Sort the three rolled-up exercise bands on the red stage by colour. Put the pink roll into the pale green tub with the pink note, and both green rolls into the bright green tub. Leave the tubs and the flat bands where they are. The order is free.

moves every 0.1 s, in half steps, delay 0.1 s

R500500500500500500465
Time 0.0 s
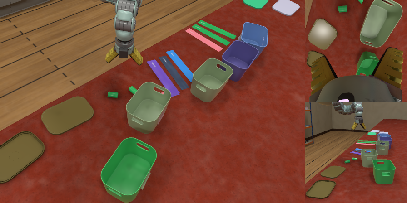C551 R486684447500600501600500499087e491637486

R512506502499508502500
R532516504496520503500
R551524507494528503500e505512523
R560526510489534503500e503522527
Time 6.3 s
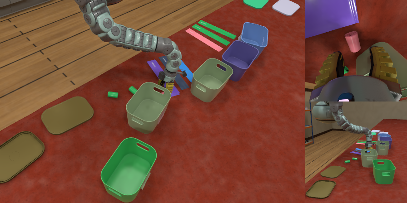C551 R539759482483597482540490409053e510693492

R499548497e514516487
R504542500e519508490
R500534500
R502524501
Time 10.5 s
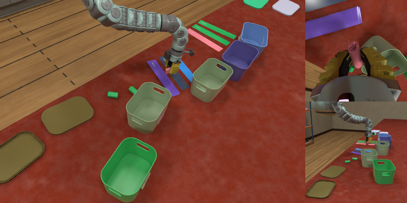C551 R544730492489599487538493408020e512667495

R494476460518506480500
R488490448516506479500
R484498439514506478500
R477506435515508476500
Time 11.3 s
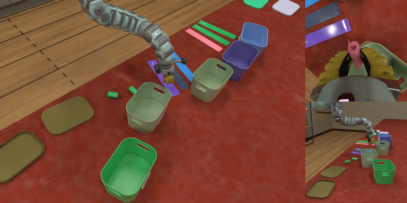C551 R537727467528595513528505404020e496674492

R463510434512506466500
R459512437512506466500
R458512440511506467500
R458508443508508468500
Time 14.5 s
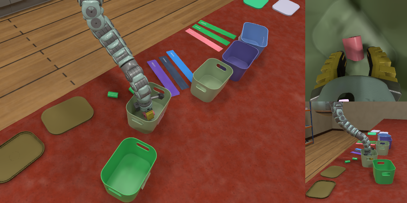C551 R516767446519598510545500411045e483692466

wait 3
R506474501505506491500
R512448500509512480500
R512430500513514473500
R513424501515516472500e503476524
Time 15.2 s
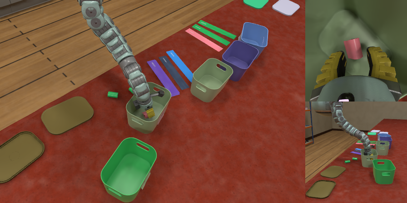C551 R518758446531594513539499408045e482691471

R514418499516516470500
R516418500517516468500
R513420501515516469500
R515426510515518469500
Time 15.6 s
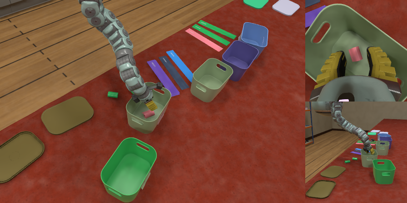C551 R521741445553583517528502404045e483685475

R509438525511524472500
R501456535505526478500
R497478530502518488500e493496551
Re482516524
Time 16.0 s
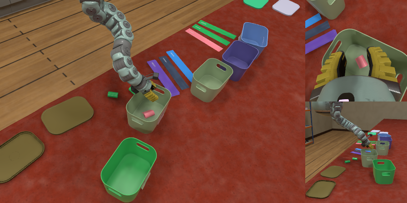C551 R521731450567574511513503401045e483682482

Re478524506
Re477524501
Re475524500
Re473522499
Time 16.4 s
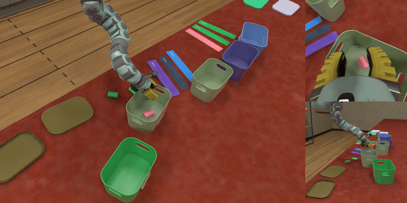C551 R521731451567573511512503401045e478687485

Re474522497
Re472520496
Re472520494
Re471516491
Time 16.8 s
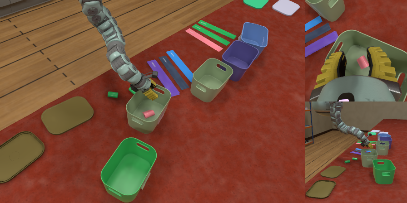C551 R521731451567573511512503401045e474690484

Re472516489
Re470514488
R502498501500500500513e470512488
R498496517497510496500e470508525
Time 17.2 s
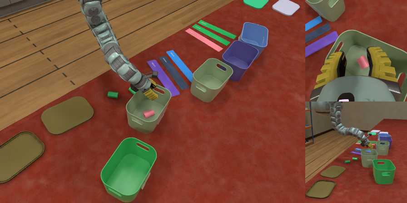C551 R521731451567573511512504401045e468694482

R490492540496524491500e469502577
R481494560495534488500e465494611
R476494560493538487500e459486617
R473496558492538489500
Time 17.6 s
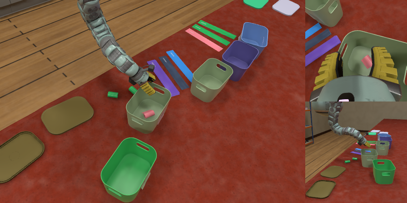C551 R519729460572569497495501400059e461694494

R469498556492536489500
R466504554493536487500
R463508551495538488500e445464579
R461516550494538490500
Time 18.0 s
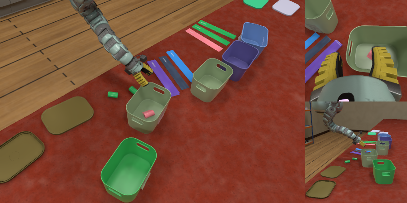C551 R513729471574562475469498405059e452689515

R459526550493536487500
R456546551495534488500
R453564547497532489500
R461576538498526492500
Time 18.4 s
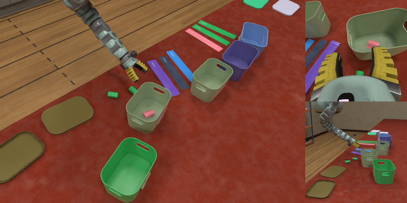C551 R503738483570554453444500417059e438687526

R468584526498516495500
R478584515
R485576510498502499500
R490558506
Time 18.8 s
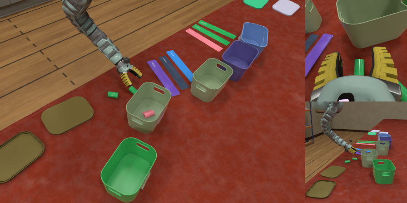C551 R498755487568551447439500421059e435698519

R495530502
hold
R500502500
hold
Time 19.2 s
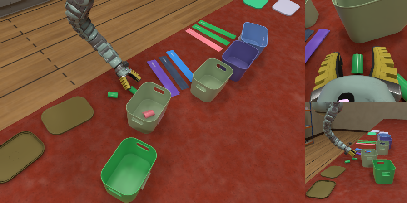C551 R497759487568551447438500421059e435700517

R502508501501500503500
R502524501503500504500
R504538500503500504500
R504542497503500504500
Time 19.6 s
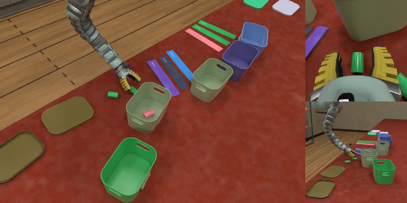C551 R497763487567553447438500421059e438702515

R504538500
R502530501503500504500
R502520501
hold
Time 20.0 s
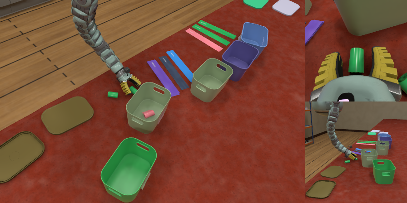C551 R498770487566555448438500421059e443705512

hold
R498500499500500500460
R500500500500500500460
R500500500500500500460
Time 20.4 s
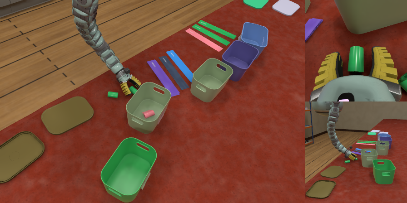C551 R498770487566555448438500421059e444705512

hold
hold
R500500500500500500462
hold
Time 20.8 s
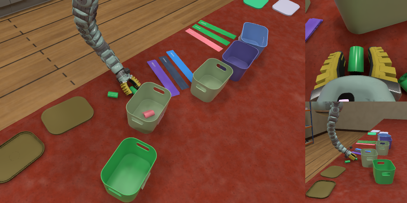C551 R498770487566555448438500421045e444705512

hold
hold
hold
hold
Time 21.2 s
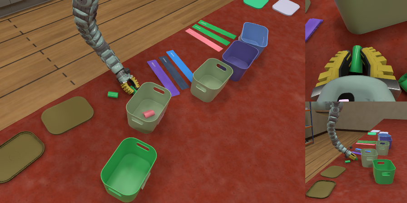C551 R498770487566555448438500421020e444705512

R500500500
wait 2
R500478500
R500454500499502497500
R498436499500502496500
R499426497500502496500
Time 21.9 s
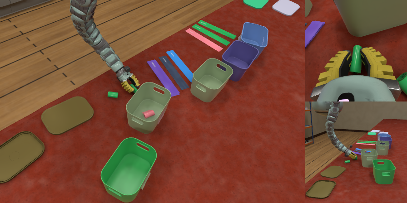C551 R498766487566554448438500422020e440703515

R500416496498502495500
R500406496498502492500
R503398495498502492500
R502402492498502492500
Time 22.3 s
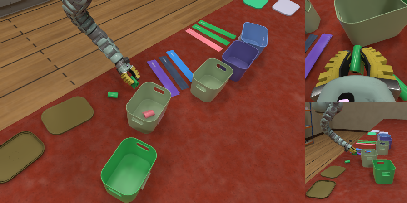C551 R498749486567552447436502423020e434693524

R506414489497504494500
R508424489497504494500e495450497
R511436488497506494500e491464484
R510448485497506494500
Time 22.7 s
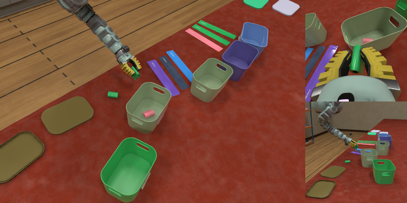C551 R498730484567549444434504425020e433680527

R515462490499504497500e489494474
R514466492501506498500e479512454
R513468493500506500500e485514460
R517462486500508500500e505506478
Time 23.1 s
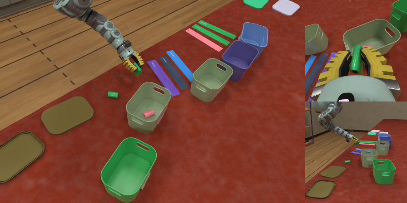C551 R501720481565547441431505428020e430678519

R532444463498516499500e534498496
R545434443500524500500e567498511
R553440429499528502500e597508519
R552452417498530504500e611522506
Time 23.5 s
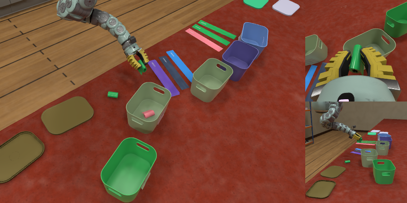C551 R508709472557548433422505437020e443678521

R546462407500530504500e618520492
R540464401500528504500e624502486
R533466397500528504500e623488476
R525466395500528504500
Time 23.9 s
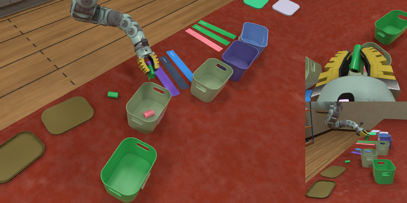C551 R517701455542549423412502453020e462680520

R519466394500528504500
R511468392501528503500
R502470392501528503500e576496416
R495470392501526503500e563494409
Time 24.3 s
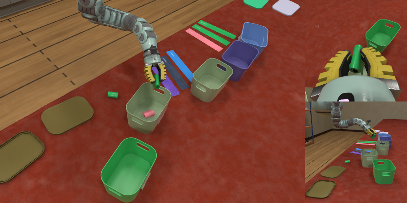C551 R521694433524550417404500472020e484678508

R488472393501526503500e553490404
R483472393503524504500e543484400
R476472393503526504500
R473472396501524503500
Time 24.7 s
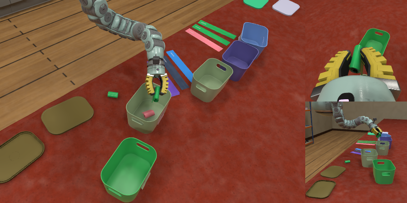C551 R519687407505551414400498493020e497675483

R467474398501524503500
R460474398503524504500
R455474400504524502500
R450474404502522501500
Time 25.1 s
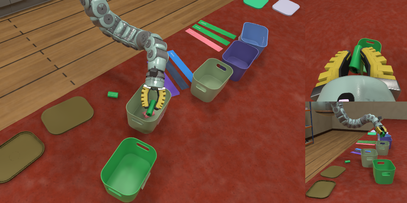C551 R512681386489552415401495511020e499669461

R446476407502522501500
R443476409501522503500
R437476411501522503500
R440478419502520501500
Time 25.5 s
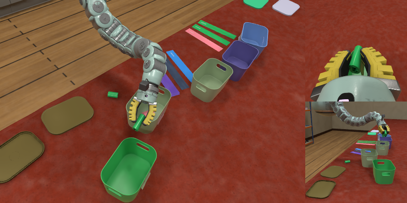C551 R502677368476552418403494524020e497663446

R444480431502516501500
R459486450500512500500
R477496476500506500500
hold
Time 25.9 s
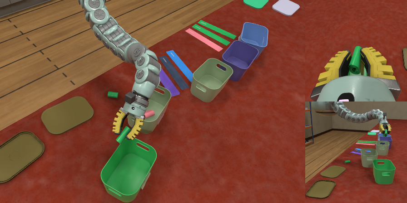C551 R490672353465553423407492537020e490654429

R504502502
hold
R501500498500500500500
hold
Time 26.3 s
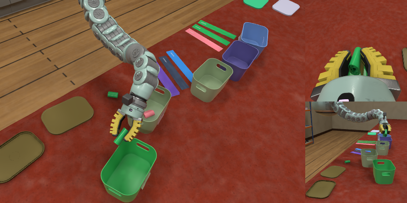C551 R490672353465553423407492537020e490654429

R500502500
R502510501e504516502
R502522501e504526500
R502534501e502534501
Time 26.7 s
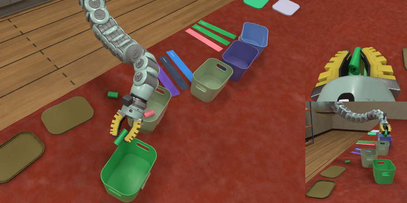C551 R490674353465553423407493537020e490655429

R500540500e500538500
R500550500e500546500
R500548500e500544500
R500542500e500542500
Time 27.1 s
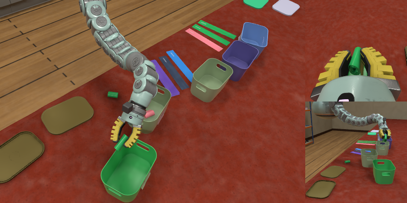C551 R490683353465553423407492537020e490663429

R500542500e500542500
R500542500e500542500
R500542500e500542500
R500542500e500542500
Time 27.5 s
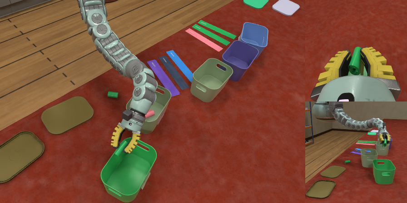C551 R490692353465553423407492537020e490672429

R500542500e500542500
R498542499e500542500
R500534500e500536500
R500536500e500536500
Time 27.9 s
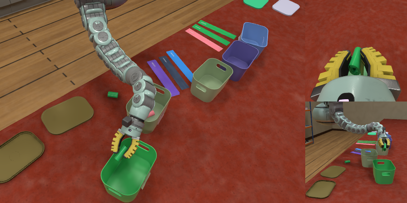C551 R490701353465553423407492537020e490681429

R500536500e500536500
R499536502e500536500
R500536500e500536500
R500538500e500538500
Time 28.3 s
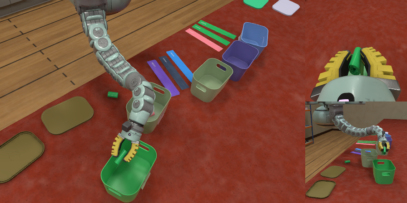C551 R490709353465553423407492537020e490690429

R500536500e500538500
R500538500e500540500
R500542500e500542500
R500542500e500540500
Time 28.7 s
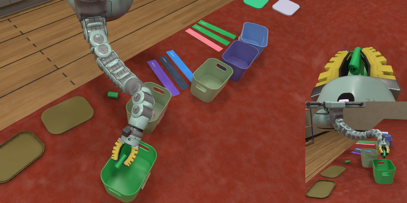C551 R490718353465553423407492537020e490698429

R500536500e500536500
R500534500e500536500
R500538500e500538500
R500540500e500538500
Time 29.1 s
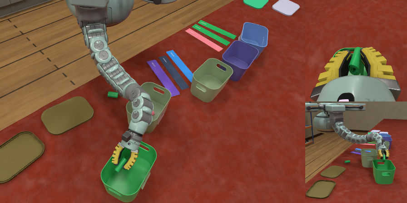C551 R490724353465553423407493537020e490704429

R500534500e500536500
R500522500e501530498
R500512500e501518498
hold
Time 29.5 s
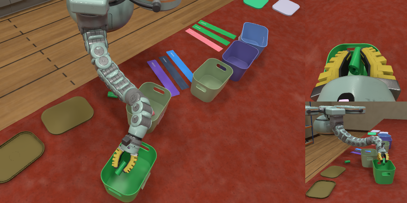C551 R490731353465553423407492537020e490712429

hold
hold
hold
hold
R503526499506496497500
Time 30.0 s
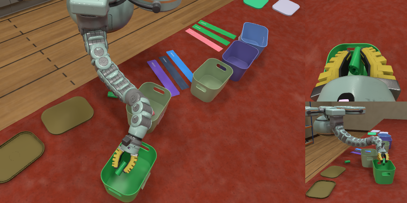C551 R490731353465553423407492537020e490712429

R504556500511492492500
R504580500516490491500
R504590500519488490500
R504592500520488488500
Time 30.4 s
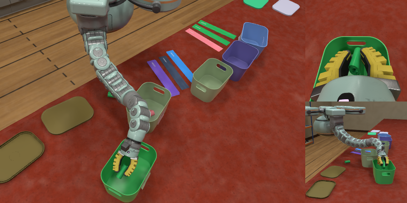C551 R491740353471560425405494532020e488715428

R507590499518488487500
R508578502517488489500
R506564501514490492500
R503548499511492492500
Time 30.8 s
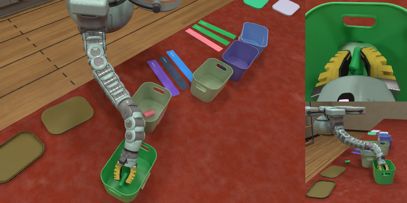C551 R492760353482572433403497522020e482716423

R503536499508494493523
R503518499
hold
hold
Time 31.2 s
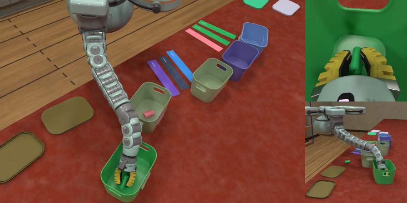C551 R493766353487576436402500519020e481715421

hold
hold
hold
hold
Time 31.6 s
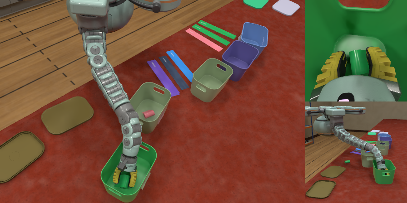C551 R493767353487576436402500519044e481715421

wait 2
R500498500
R500492500e504494502
R500482500e504484502
R500472500e502472501
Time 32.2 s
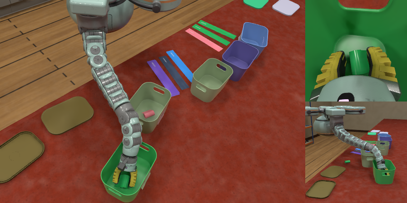C551 R493765353487576436402500519044e481713421

R500464500e500464500
R500456500e500456500
R500448500e500452500
R500440500e499452502
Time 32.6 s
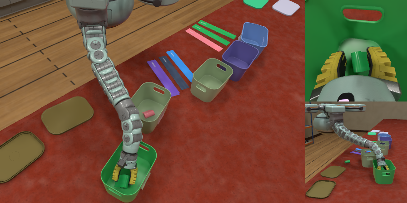C551 R493759353487576436402500519044e481707422

R500444500e499452502
R500450500e500452500
R500454500e501452498
R500452500e500452500
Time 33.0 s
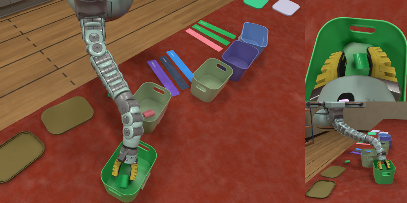C551 R493746353487576436402500519044e481695422

R500452500e500452500
R500452500e500452500
R500454500e501452498
R500454500e501452498
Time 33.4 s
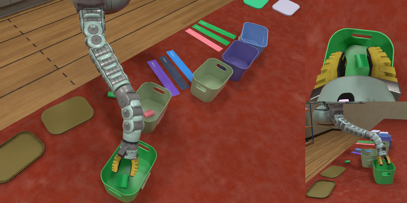C551 R493735353487576436402500519044e481684422

R500454500e500452500
R500454500e500452500
R500454500e500452500
R500452500e500454500
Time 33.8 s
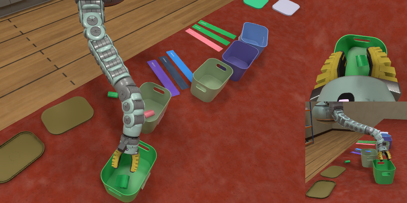C551 R493727353487576436402500519044e481677422

R500454500e500456500
R498458499e500456500
R500454500e500454500
R500454500e500452500
